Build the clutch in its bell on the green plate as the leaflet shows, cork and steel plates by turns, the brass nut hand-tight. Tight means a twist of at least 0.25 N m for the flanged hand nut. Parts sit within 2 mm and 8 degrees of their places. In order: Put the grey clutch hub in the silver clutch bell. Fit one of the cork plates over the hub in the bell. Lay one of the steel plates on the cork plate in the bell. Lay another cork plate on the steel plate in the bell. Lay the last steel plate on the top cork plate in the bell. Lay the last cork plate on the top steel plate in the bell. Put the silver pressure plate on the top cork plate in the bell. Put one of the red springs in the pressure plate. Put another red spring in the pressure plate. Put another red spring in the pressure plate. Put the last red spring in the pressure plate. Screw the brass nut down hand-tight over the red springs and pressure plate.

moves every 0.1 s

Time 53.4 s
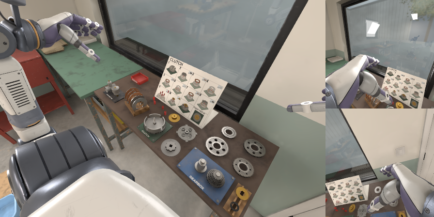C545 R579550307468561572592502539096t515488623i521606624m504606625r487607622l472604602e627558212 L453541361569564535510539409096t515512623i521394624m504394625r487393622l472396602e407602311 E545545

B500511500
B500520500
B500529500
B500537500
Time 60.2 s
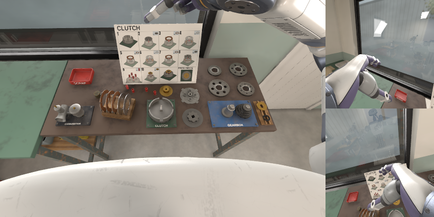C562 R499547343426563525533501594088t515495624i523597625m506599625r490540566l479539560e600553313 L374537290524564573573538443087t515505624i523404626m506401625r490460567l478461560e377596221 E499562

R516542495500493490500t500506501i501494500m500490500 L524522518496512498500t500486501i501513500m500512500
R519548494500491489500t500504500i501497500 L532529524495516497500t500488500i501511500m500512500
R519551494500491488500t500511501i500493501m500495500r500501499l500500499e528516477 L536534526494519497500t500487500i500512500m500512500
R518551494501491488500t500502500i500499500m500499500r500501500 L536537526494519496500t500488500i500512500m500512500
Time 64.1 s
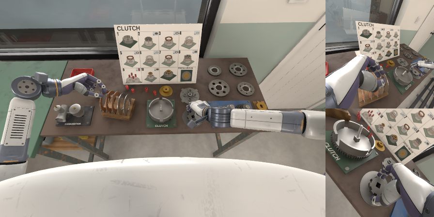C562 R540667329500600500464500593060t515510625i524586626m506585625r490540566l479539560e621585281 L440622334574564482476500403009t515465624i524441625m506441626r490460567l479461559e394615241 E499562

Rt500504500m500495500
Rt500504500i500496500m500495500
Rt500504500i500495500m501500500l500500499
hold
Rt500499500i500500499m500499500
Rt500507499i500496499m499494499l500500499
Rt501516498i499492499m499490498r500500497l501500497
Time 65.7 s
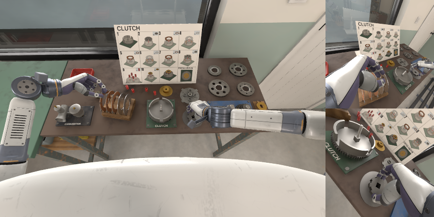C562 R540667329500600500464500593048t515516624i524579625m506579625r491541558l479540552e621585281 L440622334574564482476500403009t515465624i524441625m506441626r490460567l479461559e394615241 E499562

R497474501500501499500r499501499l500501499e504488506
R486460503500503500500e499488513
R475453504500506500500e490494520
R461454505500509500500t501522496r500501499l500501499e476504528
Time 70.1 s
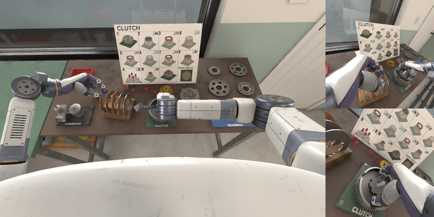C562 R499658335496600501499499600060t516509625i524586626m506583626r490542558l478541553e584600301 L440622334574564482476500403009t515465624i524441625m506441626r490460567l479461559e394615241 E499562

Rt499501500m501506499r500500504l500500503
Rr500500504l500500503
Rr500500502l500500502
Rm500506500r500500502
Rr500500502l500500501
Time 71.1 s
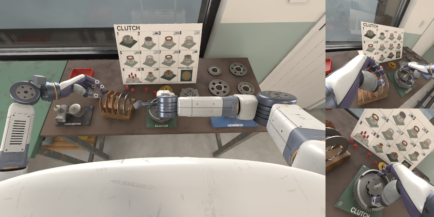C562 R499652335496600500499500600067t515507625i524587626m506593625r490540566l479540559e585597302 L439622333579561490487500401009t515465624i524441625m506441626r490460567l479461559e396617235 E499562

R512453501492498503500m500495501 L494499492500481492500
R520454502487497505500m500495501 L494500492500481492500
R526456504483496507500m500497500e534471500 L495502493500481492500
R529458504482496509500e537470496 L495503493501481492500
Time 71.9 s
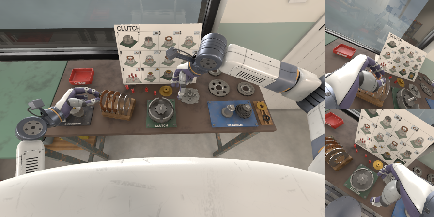C562 R518618336477590463486535593065t515507625i524587626m506587626r490540566l479539560e609579299 L435623329583543535539499408009t515465624i524441625m506441626r490460567l479461559e418624211 E499562

R537473502490496518500 L495513492503481493500e532498471
R538479501493497519500 L496515492504481493500e520493470
R539487501497499520500 L496517492505481493500e513489470
R539495500500500520500 L495520491505481493500e512489473
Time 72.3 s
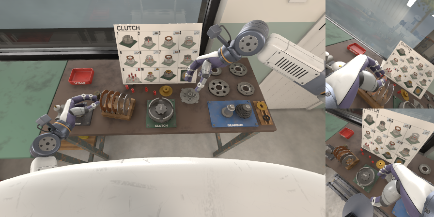C562 R531609336457577453472538588065t515507625i524587626m506587626r490540566l479539560e624575285 L432628327575532558561499421009t515465624i524441625m506441626r490460567l479461559e428621199 E499562

R540504499504501520500 L495523492506481493500e507488477
R541512499508503519500 L496526492507481493500e499489482
R540519499511504516500 L496528493508482494500e478487489
R538523498513505514500 L495531493509482494500e461488498
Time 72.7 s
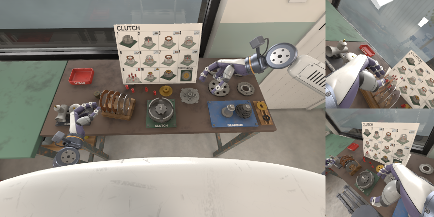C562 R545611336439569460467524591065t515507625i524587626m506587626r490540566l479539560e634571266 L430636325562521575577499436009t515465624i524441625m506441626r490460567l479461559e426617192 E499562

R533525498514505512500 L492535493509481495500e465494508
R528524499513505509500 L492536493511482495500e485504514
R521518500510504506500 L496531500510485496500e504513519
R512510500 L501523511508489497500e514518523
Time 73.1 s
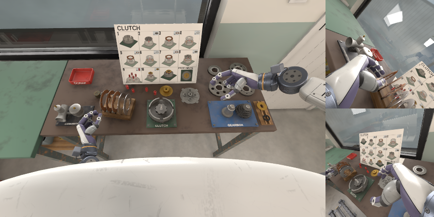C562 R558621336427564477472502596065t515507625i524587626m506587626r490540566l479539560e638569255 L427651323541505591591500458009t515465624i524441625m506441626r490460567l479461559e418617197 E499562

L503514520505493498500e515518524
R500500500501500500500 L503507523e512514521
L502502518e508509514
Le504504507
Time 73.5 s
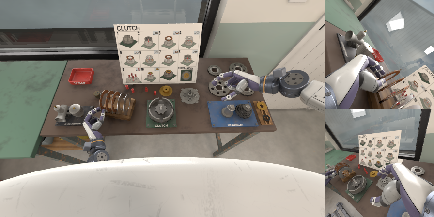C562 R559621336426564479473499596065t515507625i524587626m506587626r490540566l479539560e638569253 L428654331536500593593500464009t515465624i524441625m506441626r490460567l479461559e423623205 E499562

R499500499 L500500502
hold
hold
Lt500496500i500504500m500505499
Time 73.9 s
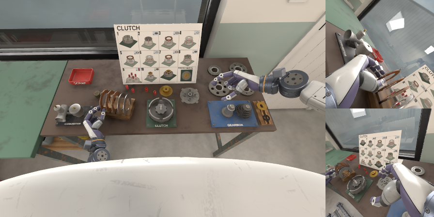C562 R559622336426564479473499596065t515507625i524587626m506587626r490540566l479539560e638569254 L428654331536500593593500464009t515465624i524441625m506441626r490460567l479461559e423623205 E499562

Lm500505499
Lt500496500i500505500m500505500
Lt500496500i500505500m500504500
Lt500501500i500505500m500499500
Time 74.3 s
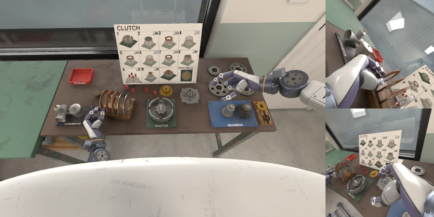C562 R559621336426564479472499596065t515507625i524587626m506587626r490540566l479539560e638569254 L428654331536500593593500464002t515462625i524446626m506446626r490460567l479461559e423623205 E499562

Lt501495498i499501499m500502499r500500499
Lt501488496i498502498m500504497r500500497l500500498
Lt502484494i498504497m500506497
Lt502486495r500500497l501500497
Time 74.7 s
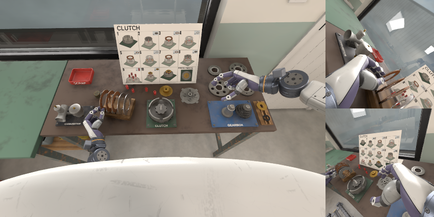C562 R559621336426564479472500596065t515507625i524587626m506587626r490540566l479539560e638569254 L428654331536500593593500464000t515461624i523446625m506446625r490460564l479461558e423623205 E499562

Li499507497r500500497
Lt501488496i499507498m499506497r500500497l501499498
Lr500500497l500500498
hold
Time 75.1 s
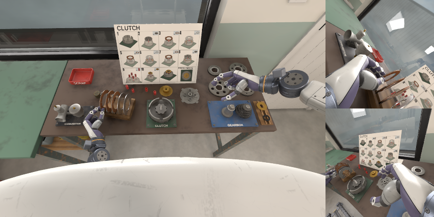C562 R559621336426564479472500596065t515507625i524587626m506587626r490540566l479539560e638569254 L428654331536500593593500464000t515461624i524446625m506446625r490460561l479460555e423623205 E499562

Lr500500497l500500498
L500493500
L500480500
L501465500r500499498l500499499
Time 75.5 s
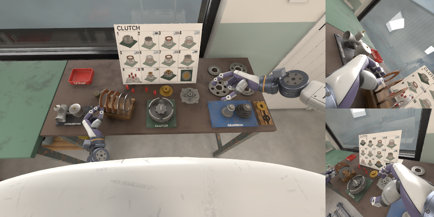C562 R559621336426564479472500596065t515507625i524587626m506587626r490540566l479539560e638569254 L428652331536500593593500464000t515461624i524446625m506446624r490460558l479460553e424623204 E499562

L502452499500499502500e516496483
L509445499501499506500e511495486
L517445498501499511500r499499499l500499499e501495491
L525451498502499515500e497497495
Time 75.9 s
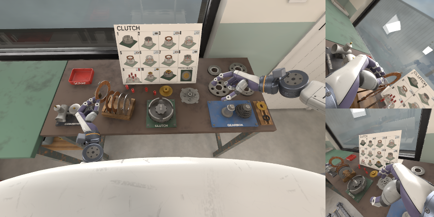C562 R559622336426564479472499596065t515507625i524587626m506587626r490540566l479539560e638569254 L431631331535502594594507465000t515460624i524446625m506446625r490459557l478459552e428621198 E499562

L530458497502498518500e493499500
L532465497502498520500r500498499e499501502
L533472496502498521500e504502503
L533480496502498521500e500503506
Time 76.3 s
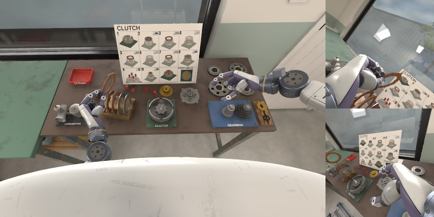C562 R559621336426564479472500596065t515507625i524587626m506587626r490540566l479539560e638569254 L442618330531508595590528468000t515460624i524446625m506446625r490458556l478459551e429621198 E499562

L534487496502498521500e498504508
L533494497502499521500
L532501497502499520500e505505507
L533505497502499520500e498505512
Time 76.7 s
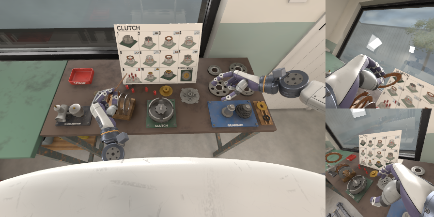C562 R559621336426564479472500596065t515507625i524587626m506587626r490540566l479539560e638569254 L456614328525515596578556471000t515460624i524446625m506446625r490457556l478459551e430623201 E499562

L533509496501498520500e497505514
L533513496501498520500
L532515497502498520500
L533517497502499520500e501507516
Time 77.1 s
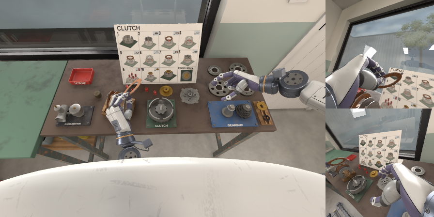C562 R559622336426564479472500596065t515507625i524587626m506587626r490540566l479539560e638569254 L469619326517519597560576475000t515460624i524446625m506446625r490457556l478459551e431625205 E499562

L533517496501499520500e500507517
L533518496501499521500e505506514
L533517496501498521500e513505510
L533517496502498520500e515505509
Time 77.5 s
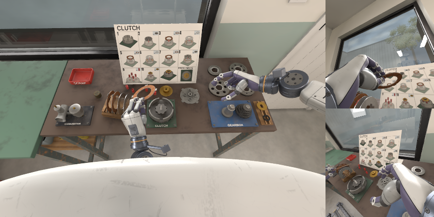C562 R559621336426564479472500596065t515507625i524587626m506587626r490540566l479539560e638569254 L480625325510521597540589477000t515460624i524446625m506446625r490457556l478459551e433627211 E499562

L534517496502498520500
L533518497501499520500
L532520497501499520500
L527523497501499517500
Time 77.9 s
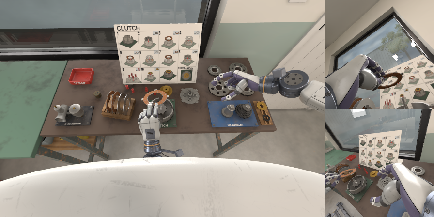C562 R559621336426564479472500596065t515507625i524587626m506587626r490540566l479539560e638569254 L494633323501520598511597480000t515460624i524446625m506446625r490457556l478459551e440629214 E499562

L518526498501499512500
L510526499500500506500
L504525500
L501518500
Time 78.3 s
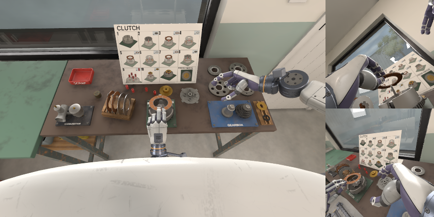C562 R559621336426564479472500596065t515507625i524587626m506587626r490540566l479539560e638569254 L500643323498519598500598481000t515460624i524446625m506446625r490457556l478459551e444630218 E499562

hold
hold
L499500500
hold
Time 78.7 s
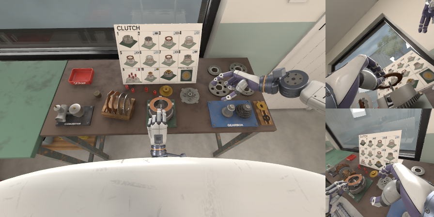C562 R559621336426564479472499596065t515507625i524587626m506587626r490540566l479539560e638569254 L500645323498519598501598481000t515460624i524446625m506446625r490457556l478459551e444630219 E499562

hold
L500500500
L500502500
L500505499500501500500
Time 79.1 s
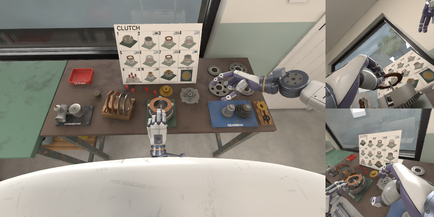C562 R559621336426564479472500596065t515507625i524587626m506587626r490540566l479539560e638569254 L499646323498519598501598481000t515460624i524446625m506446625r490457556l478459551e444630219 E499562

L500508499500502500500
L499509499500503499500
L499509499
L500509500
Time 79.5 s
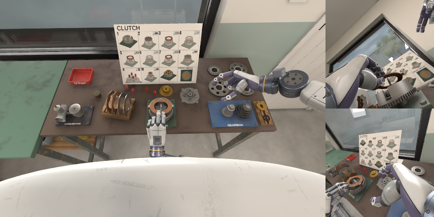C562 R559621336426564479472500596065t515507625i524587626m506587626r490540566l479539560e638569254 L499648323501519598501598481000t515460624i524446625m506446625r490457556l478459551e443630220 E499562

L501509500
L501509500
L500509499499500500500
L500508500497500500500
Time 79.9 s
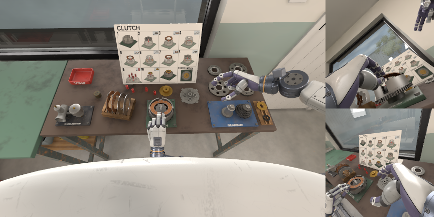C562 R559621336426564479472500596065t515507625i524587626m506587626r490540566l479539560e638569254 L499652322501520598501598480000t515460624i524446625m506446625r490457556l478459551e444631221 E499562

L499508500495500500500
L500508499493500500500t500488496m500505498
L500508499491500501500
L500508499491500500500e497498493
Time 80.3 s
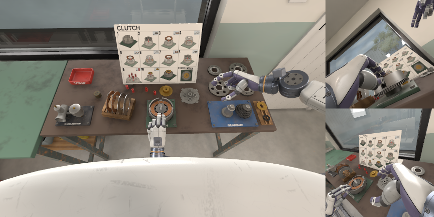C562 R559621336426564479472500596065t515507625i524587626m506587626r490540566l479539560e638569254 L499656322501528596501596472000t515460624i524446625m506446625r490457556l478459551e444630219 E499562

L499506500493501500500e497499496
Le498499498
hold
hold
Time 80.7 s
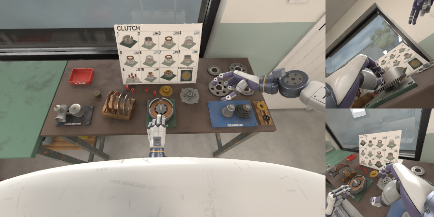C562 R559622336426564479472499596065t515507625i524587626m506587626r490540566l479539560e638569254 L499658322502534594500594466000t515461624i524446625m506446625r490457556l478459551e443630218 E499562

hold
L500499500t500494498i499503499m500503499
Lt501500500i500501500m500501500
L500498500t500502500i500498500m500498500
L500498500t500504500i500496500m500495500
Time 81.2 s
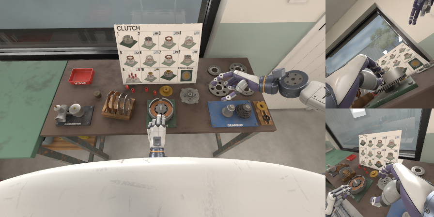C562 R559622336426564479472500596065t515507625i524587626m506587626r490540566l479539560e638569254 L499657322502534594501594466002t515463625i524446626m506445625r490457556l478459551e443630217 E499562

L500498496t499504500i500495500m500495500
L500499491
L500500488
L500500488500499500500
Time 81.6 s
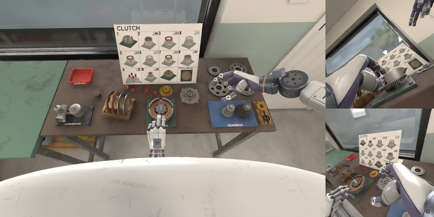C562 R559622336426564479472500596065t515507625i524587626m506587626r490540566l479539560e638569254 L499657320502534594500594466010t515466625i524441626m506441625r490457556l478459551e443629215 E499562

L500500488
L501500489i500499500r500501501l500500501
L500500493r500502504
Lt501500500m500499500l501502505
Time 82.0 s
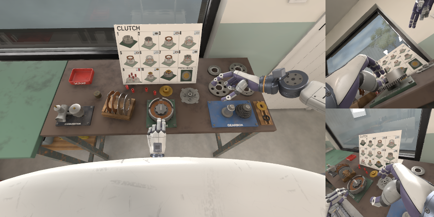C562 R559622336426564479472500596065t515507625i524587626m506587626r490540566l479539560e638569254 L499657315501534594501594466011t514466625i524440626m506440625r490458556l478459552e443628212 E499562

Lr500501507l500501503
Ll501502504
Lr500500504l501502503
L499497498500501502500t500499500i500501500m500501500r500500502l501501504
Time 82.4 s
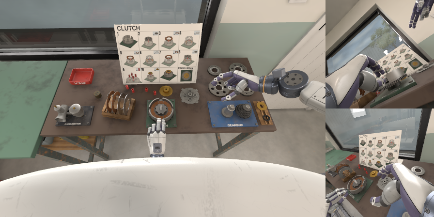C562 R559622336426564479472500596065t515507625i524587626m506587626r490540566l479539560e638569254 L499657315501534594501594466012t515466625i524440626m506440625r490459564l479461557e443628212 E499562

L495492495501502505500r500500502l500500502
L490491494502503510500
L484494497503504516500i500501500m500501500l500499501
L481499500503505519500
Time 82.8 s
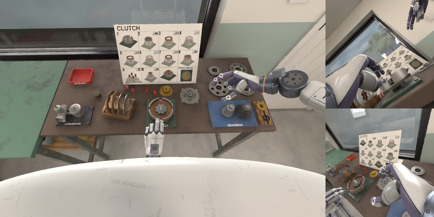C562 R559622336426564479472499596065t515507625i524587626m506587626r490540566l479539560e638569254 L497654314501533594491594467010t515466625i524441626m506441625r490459566l479461559e436627210 E499562

L479501502504506520500
L479502502504506520500e466496505
L479502502504506520500e466495506
L480502502503506520500
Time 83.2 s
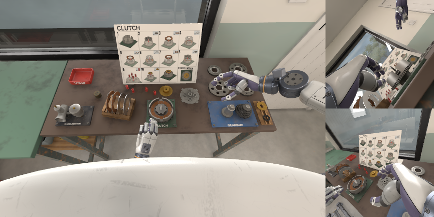C562 R559622336426564479472500596065t515507625i524587626m506587626r490540566l479539560e638569254 L488655314500527596460588475009t515466625i524441626m506441625r490459566l479461560e424625211 E499562

L479501502503506520500
L479501502504505520500
L479501501504505520500
L480502502504506520500
